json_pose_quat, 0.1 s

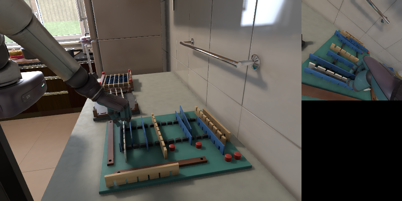R 445 -22 84, 8 0 -100, 99 -11 8, 8, tips 15 31 124, 15 63 125, 7 43 74, -10 40 66, -21 39 60. Base. Camera 490 -651 437, 10 91 -40, 99 -13 -6
{"arm": {"position": [0.445, -0.022, 0.084], "rotation": [0.027, 0.746, 0.665, 0.029], "gripper": 0.008, "thumb": [0.015, 0.031, 0.124], "index": [0.015, 0.063, 0.125], "middle": [0.007, 0.043, 0.074], "ring": [-0.010, 0.040, 0.066], "little": [-0.021, 0.039, 0.060]}, "base": [0.000, 0.000, 0.000]}

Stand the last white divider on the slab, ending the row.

{"arm": {"position": [0.446, -0.026, 0.074], "rotation": [0.028, 0.747, 0.664, 0.029], "thumb": [0.015, 0.030, 0.124], "middle": [0.006, 0.043, 0.074]}}
